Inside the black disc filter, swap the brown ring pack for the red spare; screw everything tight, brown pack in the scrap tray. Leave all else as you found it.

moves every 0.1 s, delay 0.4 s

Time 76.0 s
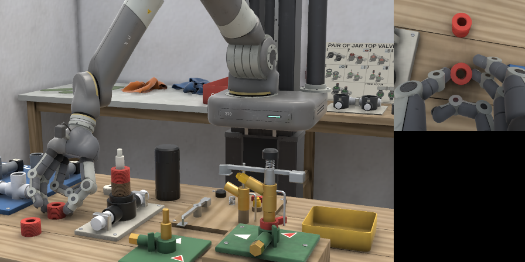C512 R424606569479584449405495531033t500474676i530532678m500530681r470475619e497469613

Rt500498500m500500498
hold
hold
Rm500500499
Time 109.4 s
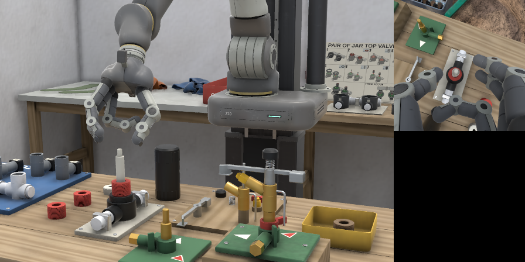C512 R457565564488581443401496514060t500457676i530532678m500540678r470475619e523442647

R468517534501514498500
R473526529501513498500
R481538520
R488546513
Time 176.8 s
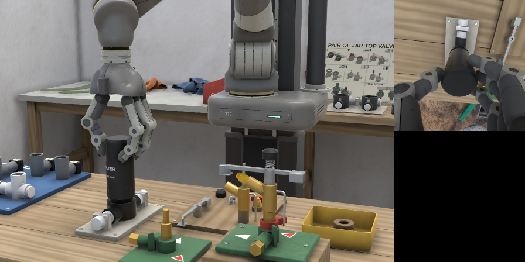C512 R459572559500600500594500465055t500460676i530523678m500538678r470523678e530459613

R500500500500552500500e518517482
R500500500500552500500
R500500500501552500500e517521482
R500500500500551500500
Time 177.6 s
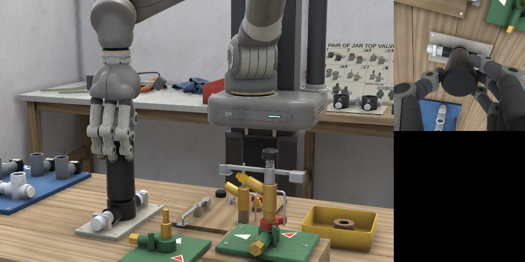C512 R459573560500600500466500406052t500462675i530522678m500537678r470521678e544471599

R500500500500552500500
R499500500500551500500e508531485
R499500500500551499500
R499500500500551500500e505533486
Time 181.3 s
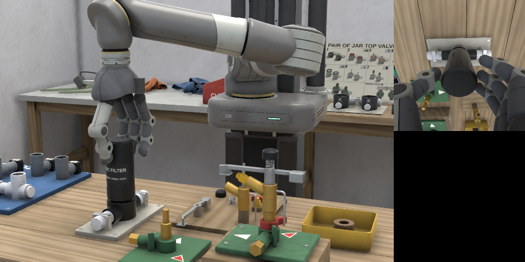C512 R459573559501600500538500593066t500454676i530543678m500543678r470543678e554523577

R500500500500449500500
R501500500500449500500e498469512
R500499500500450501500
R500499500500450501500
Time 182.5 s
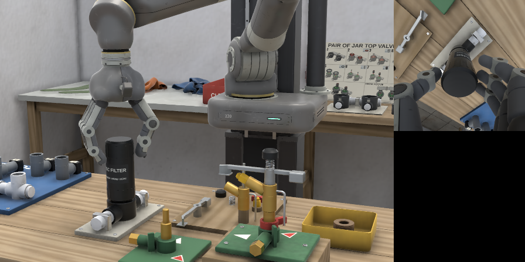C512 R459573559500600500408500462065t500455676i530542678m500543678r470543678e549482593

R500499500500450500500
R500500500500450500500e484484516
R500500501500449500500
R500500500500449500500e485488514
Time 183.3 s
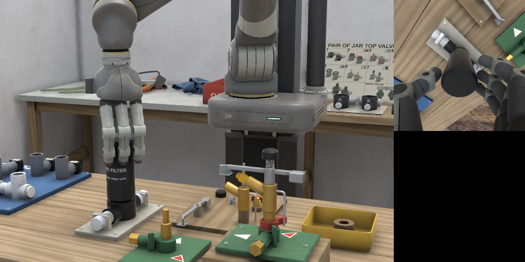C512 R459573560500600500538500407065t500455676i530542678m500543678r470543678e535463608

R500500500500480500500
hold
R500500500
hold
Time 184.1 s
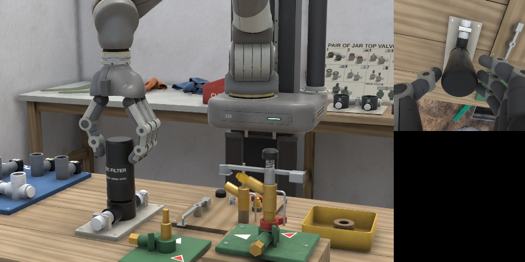C512 R459573560500600500596500473065t500455676i530542678m500543678r470543678e528459615

Rt500505500i500495500m500495500r500495500
Rt500500501i500495500m500499500r500495500
Rt500499500i500495500r500495500
Ri500495500r500495500
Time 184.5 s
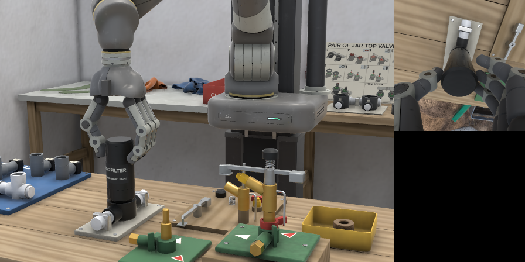C512 R459573559500600500597500475057t500459676i530538678m500539678r470539678e528459615

Ri500495500r500495500
Ri500495500r500495500
Ri500495500r500495500
Ri500495500r500495500
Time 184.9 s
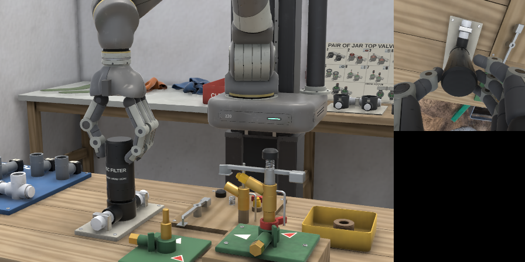C512 R459573559500600500597500475056t500459676i530532678m500538678r470533678e527459615

Ri500495500r500495500
Ri500495500r500495500
Ri500495500r500495500
R499500500500501500500i500500499r500495500
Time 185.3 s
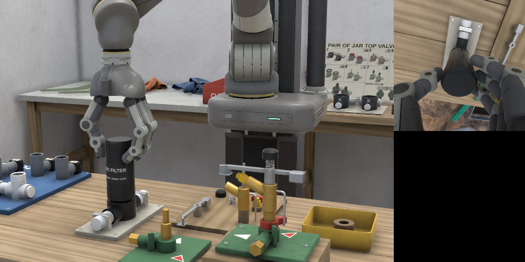C512 R459573559500600500597500475057t500458676i530527678m500538678r470527678e527459615

R499500501500505500500t500505499i500497499m500497499r500498499
R499500501500514500500t500515497i500493498m500492499r500494498
R499500500500525500500t500524493i500487496m500487497r500489495
R499500500500538500500t500525493i500487495m500486497r500487495e512506490
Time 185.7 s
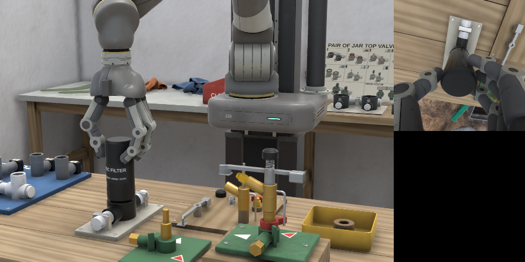C512 R459573559500600500597500475057t500458676i530523679m500538678r470523678e527459615

R500500500500548500500t500525493i500486495m500485497r500485495
R500499500500551500500e517511486
R500499500500551500500r500486496
R500499500500551500500
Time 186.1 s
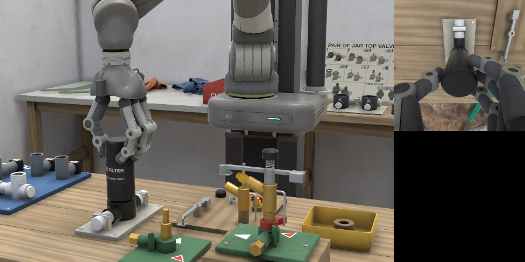C512 R459573559500600500586500449052t500461675i530522678m500537678r470522678e529459614

R500499500500552500500e518515483
R500500500500552500500
R500500500501551500500e518520481
R500499500501551500500
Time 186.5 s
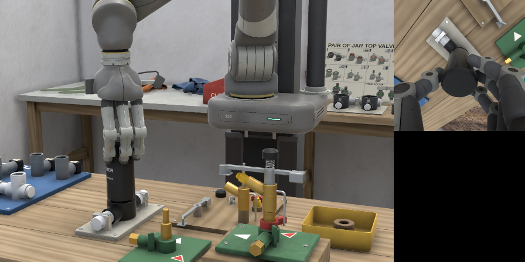C512 R459573559500600500525500403052t500462675i530522678m500537678r470522678e535464608

R500500500500551500500e516524482
R500500501500552500500
R500499500500552500500
R500500500500551500500e513529482
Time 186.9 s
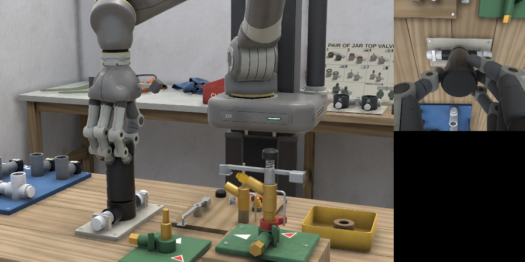C512 R459573559500600500449500414052t500461675i530522678m500537678r470522678e543471600

R500500500500551500500
R500499500500551500500
R500499500500551500500e507532485
R500500500500552499500
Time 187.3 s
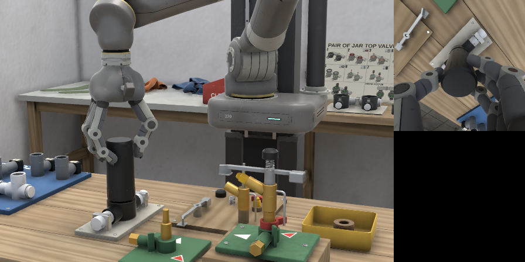C512 R459574559500600500403500476052t500461675i530521678m500537678r470522678e550482592

R500500500500552500500
R500499500500551500500e503532489
R500500500500551500500
R500500500499552500500e500533491
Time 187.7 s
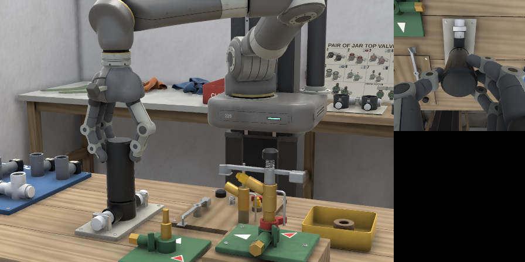C512 R459574560500600500415500552052t500461675i530521678m500537678r470522678e554496585

R500500500499552500500
R500500500500551500500e496532493
R500500500500551500500
R500500500500551500500e493531495
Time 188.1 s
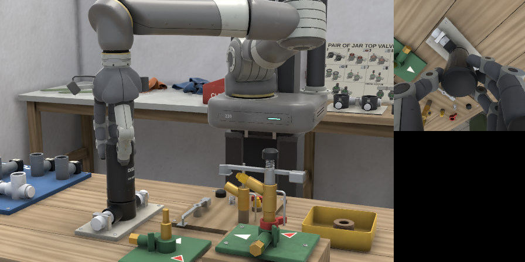C512 R459574560500600500477500597052t500461675i530522678m500537678r470522678e556511580

R499500500500550500500
R499500500500544500500
R500499500499535500500
R500499500499520500500
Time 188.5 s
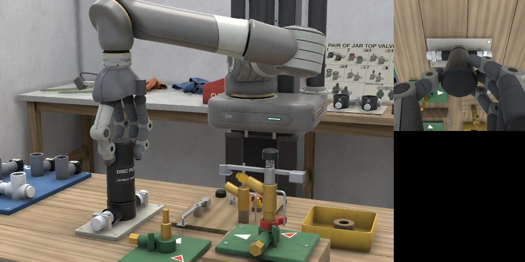C512 R459574560500600500553500585052t500461675i530522678m500537678r470522678e555525577

hold
hold
R499499500500498500500t500519496i500490497m500489498r500490497
R500499500500497500500t500506499i500496499m500496499r500497499
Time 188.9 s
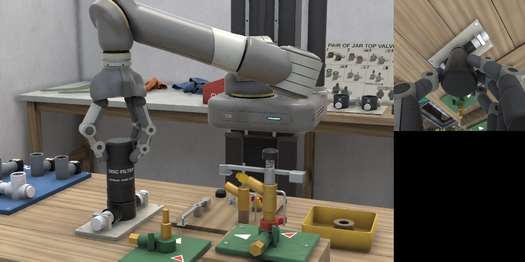C512 R459574559500600500592500540052t500461675i530522678m500537678r470522678e552536576

R500499500500497500500t500499500i500501500m500501500r500501500
Rt500498500i500502500m500502500r500502500
R499500500500497500500t500497500i500503500m500503500r500503500
R500500500500494500500t500496500i500504500m500504500r500504500e500502499
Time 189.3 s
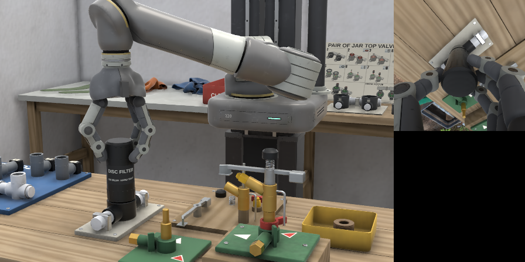C512 R459574559500600500592500538052t500461675i530522678m500537678r470522678e551536576

R500500501500485500500t500491500i500519500m500509500r500519500
R500500501500475500500t500494500i500522499m500507500r500519500
R500499500500463500500t500498500i500515499m500502500r500514499
R500500500500453500500t500502500i500505499m500497500
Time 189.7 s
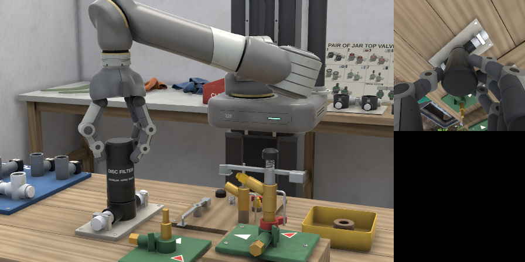C512 R459574559500600500591500542058t500459676i530525678m500540678r470524678e551536576

R500500500500449501500i500499500r500501500
R500499500500449501500
R500499500500450500500e504471506
R500500500500450500500
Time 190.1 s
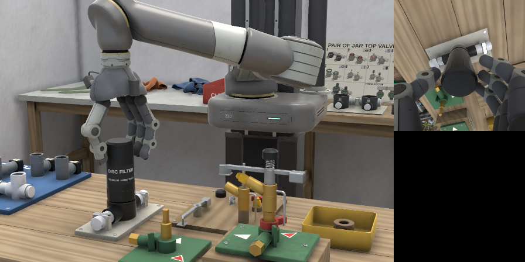C512 R459574559501600500563500578069t500453676i530544678m500546678r470542678e553530576

R500500500500449500500
R501499500500449501500e501468510
R501499501500450501500
R500500501500450500500e498471511
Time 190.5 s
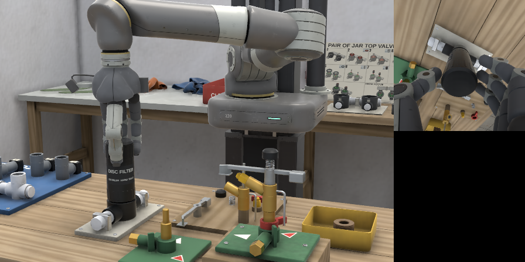C512 R459574559500600500500500600065t500455676i530543678m500543678r470543678e555516578

R499499500500449500500
R499500500500449500500
R500499500500450500500e493470515
R501499500500450501500
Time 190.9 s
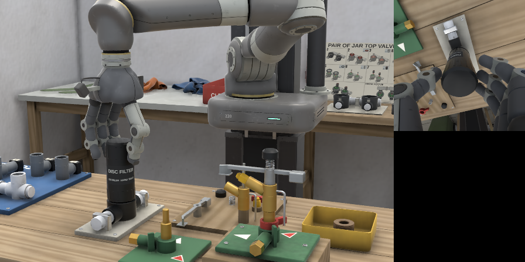C512 R459574560500600500423500563065t500455676i530543678m500543678r470542678e555502583

R501500500500449500500
R500500501500449500500e487474517
R499499500500450500500
R500499500500450500500e486477517
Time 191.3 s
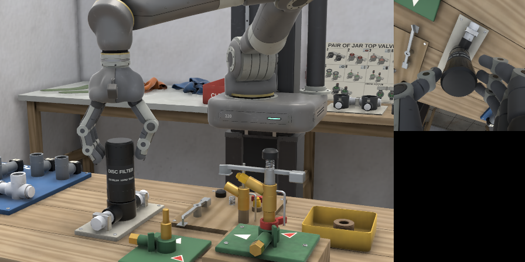C512 R459574560500600500400500491065t500455676i530543678m500543678r470542678e552488589

R500499500500449500500
R500500501500449500500e485480517
R500500500500449500500
R500500500500450500500
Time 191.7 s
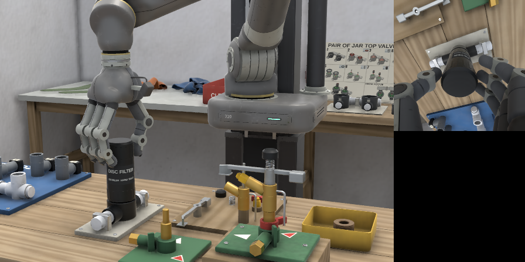C512 R459574560500600500429500430064t500455676i530543678m500543678r470542678e546476596

R500499500500450500500e485486515
R500499500500450500500
R500500500500449500500
R499500500500450500500e486491513
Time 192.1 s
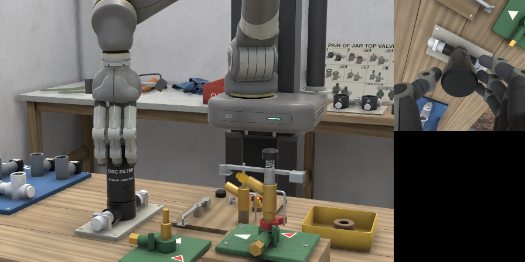C512 R459574560500600500510500400064t500455676i530543678m500543678r470542678e539467604

R500500500500457500500
R501500500500466500500
R500500500500480500500
hold
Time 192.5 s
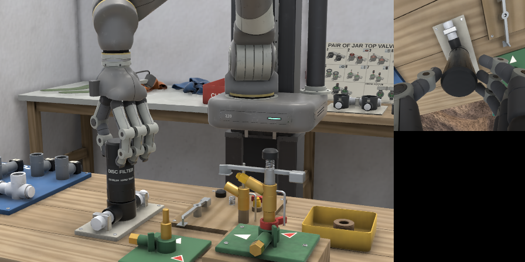C512 R459574560500600500577500436064t500455676i530543678m500543678r470542678e531461611

R500500500
hold
Rt500504500i500496500m500496500r500495500
R500500500500499500500t500505500i500495500m500495500
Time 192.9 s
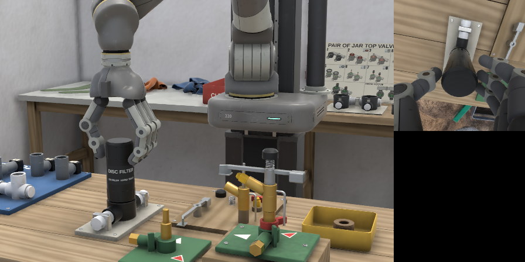C512 R459574560500600500596500474064t500455676i530543678m500543678r470542678e527459615

R500500500500498500500m500495500r500495500
R500500500500498500500t500505500i500495500m500495500r500495500
Rt500505500i500495500m500499500r500494500
Rt500499500
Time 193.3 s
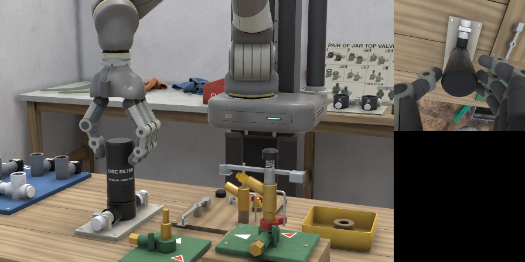C512 R459574560500600500596500473064t500455676i530542678m500542678r470542678e527459615

Rt500499500i500495500r500494500
Rr500494500
Ri500496501r500494500
Ri500496501r500494500
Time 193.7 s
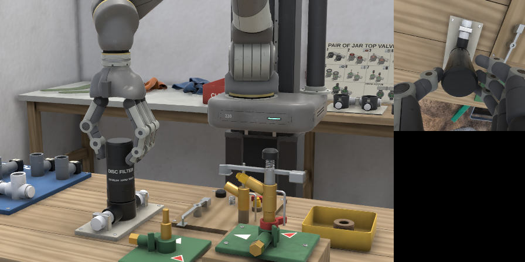C512 R459574560500600500597500475056t500460676i530535678m500539678r470534678e527459615

Ri500495500r500494500
Ri500494500r500494500
Ri500494500r500494500
Ri500494500r500499500
